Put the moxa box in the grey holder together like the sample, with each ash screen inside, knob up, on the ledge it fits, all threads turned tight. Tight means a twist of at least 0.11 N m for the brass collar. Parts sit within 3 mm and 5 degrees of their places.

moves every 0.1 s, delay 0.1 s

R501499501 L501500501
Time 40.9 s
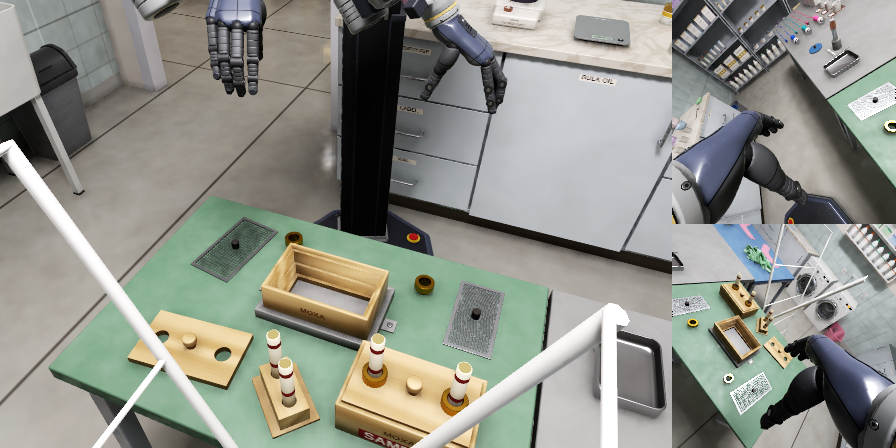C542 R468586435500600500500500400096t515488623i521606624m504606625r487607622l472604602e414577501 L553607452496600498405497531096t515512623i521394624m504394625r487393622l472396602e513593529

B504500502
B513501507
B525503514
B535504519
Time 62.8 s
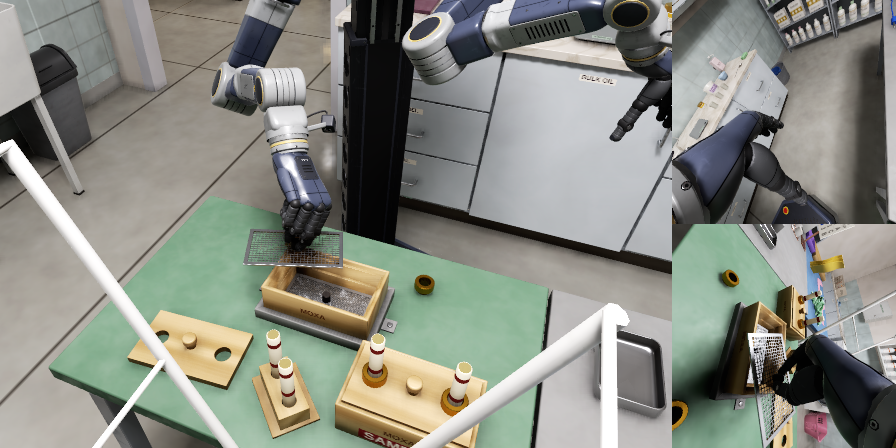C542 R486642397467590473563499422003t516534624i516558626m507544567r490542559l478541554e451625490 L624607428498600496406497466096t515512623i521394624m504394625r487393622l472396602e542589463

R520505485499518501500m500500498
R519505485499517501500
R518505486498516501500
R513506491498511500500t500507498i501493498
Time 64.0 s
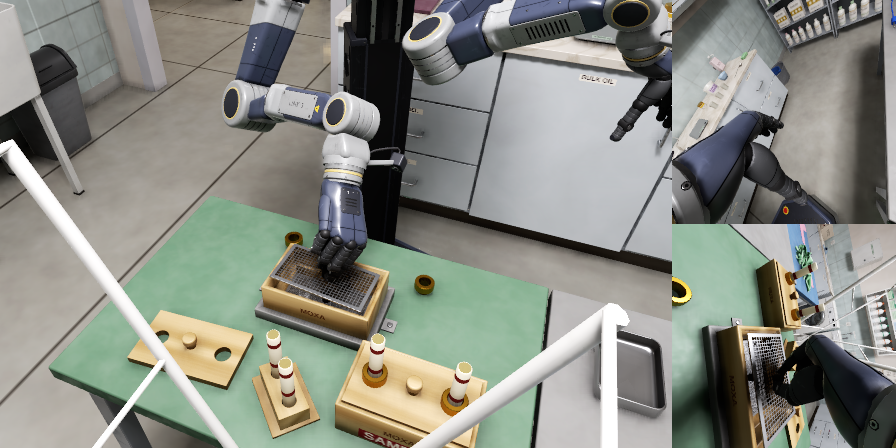C542 R497648388459589483534498406003t515534625i516559626m507544567r490541560l479541554e458624477 L624607428498600496406497466096t515512623i521394624m504394625r487393622l472396602e542589463

R499506501497496500500e498502509
R500505501
R502503502
R505502503500500499500
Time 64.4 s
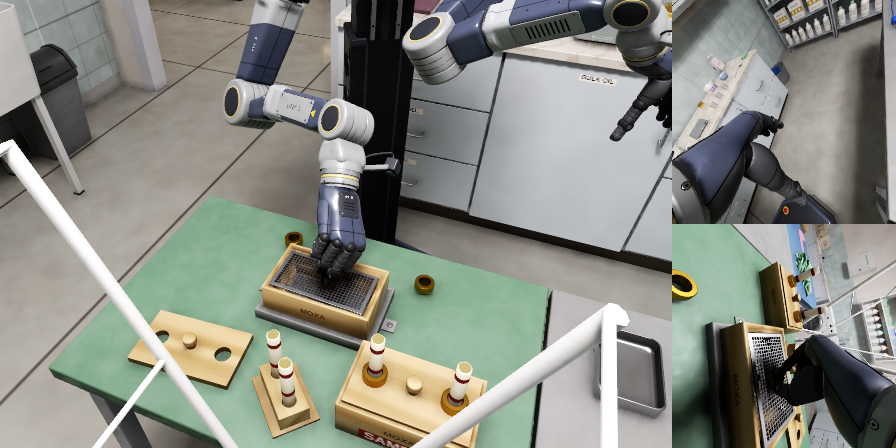C542 R496650388459589479538495407003t515534625i516559626m507544567r490541560l479541554e457625480 L624607428498600496406497466096t515512623i521394624m504394625r487393622l472396602e542589463

R504503503501500498500
R500505501502500497500
R498508500503500496500
R498510500503500496500
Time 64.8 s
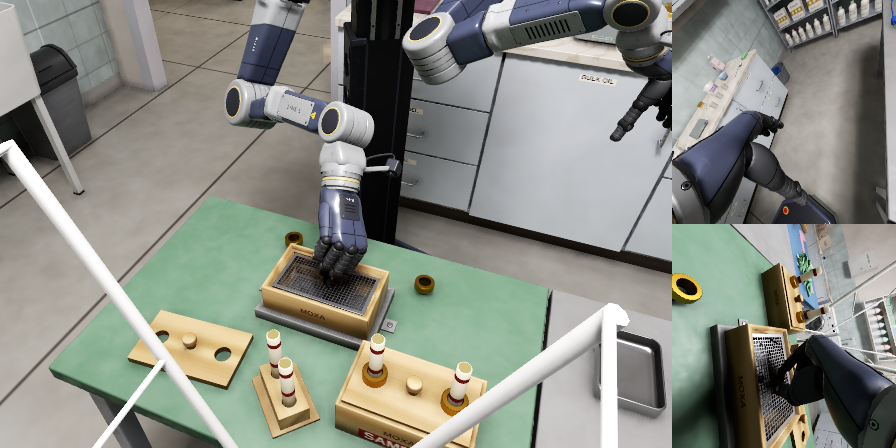C542 R497652388463591481537496407003t515533625i516558626m507544567r490541560l479541554e458626480 L624607428498600496406497466096t515512623i521394624m504394625r487393622l472396602e542589463

R499511500502500497500
R499510501
R500505501
hold
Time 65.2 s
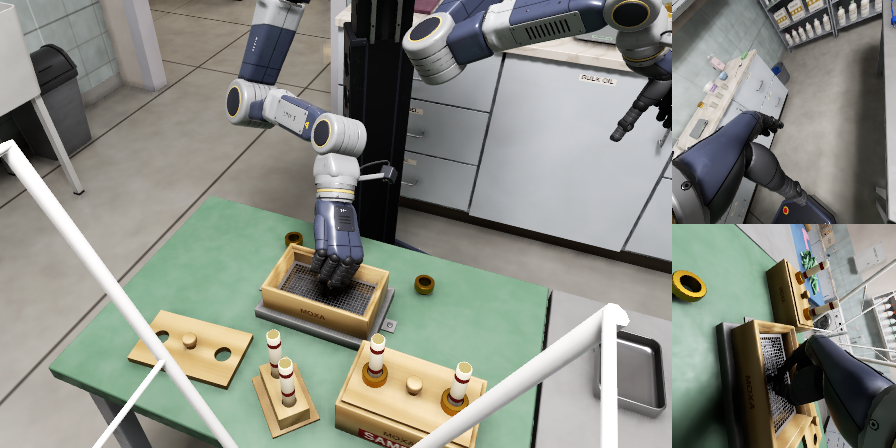C542 R497657388466592483537497407003t515533625i516558626m507544567r490541560l479541554e458626482 L624607428498600496406497466096t515512623i521394624m504394625r487393622l472396602e542589463

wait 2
R500500501t500503499i500498499
Rt500501500i500501500
Rt500498500i500502500
Rt500497500i500503500
Rt500495500i499503500
Rt500493500i499506500m500500502r500500502l500500501
